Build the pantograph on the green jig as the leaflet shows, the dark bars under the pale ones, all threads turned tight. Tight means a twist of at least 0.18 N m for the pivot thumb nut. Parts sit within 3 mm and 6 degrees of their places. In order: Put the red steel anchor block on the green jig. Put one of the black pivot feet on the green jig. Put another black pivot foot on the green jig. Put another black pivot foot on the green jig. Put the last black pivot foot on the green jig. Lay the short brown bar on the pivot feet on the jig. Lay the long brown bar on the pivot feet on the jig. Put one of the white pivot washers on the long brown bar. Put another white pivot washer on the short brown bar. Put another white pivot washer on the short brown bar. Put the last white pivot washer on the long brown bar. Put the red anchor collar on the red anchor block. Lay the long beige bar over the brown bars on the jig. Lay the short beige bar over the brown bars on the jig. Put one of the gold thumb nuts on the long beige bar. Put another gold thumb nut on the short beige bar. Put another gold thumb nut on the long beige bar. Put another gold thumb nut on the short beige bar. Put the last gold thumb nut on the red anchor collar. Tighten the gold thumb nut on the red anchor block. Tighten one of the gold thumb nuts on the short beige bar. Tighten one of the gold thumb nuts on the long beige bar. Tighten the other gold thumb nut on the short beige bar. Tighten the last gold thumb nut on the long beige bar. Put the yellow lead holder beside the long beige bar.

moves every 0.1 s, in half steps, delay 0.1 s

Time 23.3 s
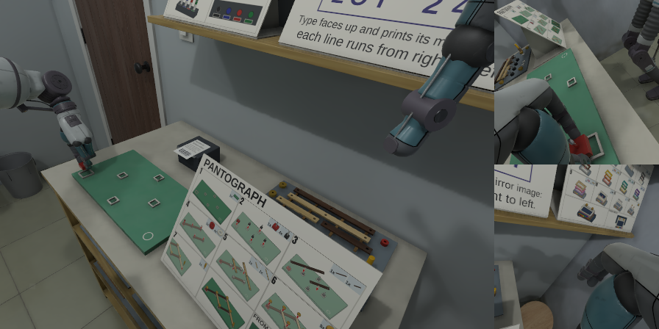C535 R549521296500600500600500507119t521486652i530630654m506630655e565495192 L372637439499600500420500560012t523465653i523419655m508444579e308544367

L500510490500504508500
L500516484498508517500
L503516487498506517500
L503512495498502511500
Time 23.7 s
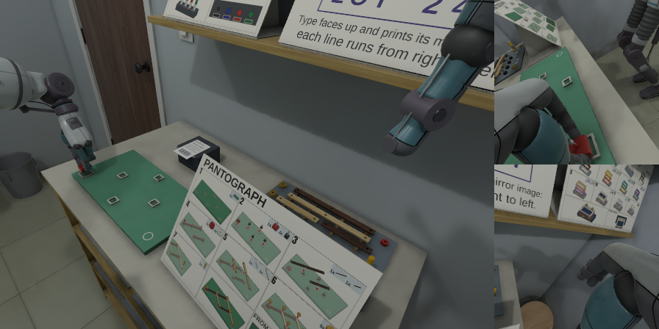C535 R549521296500600500600500507119t521486652i530630654m506630655e565495192 L371639437494600499422496562012t523465653i523419655m508444579e309543368

L502508500t500491498
L502506500500500502500
L504504499
L508502500
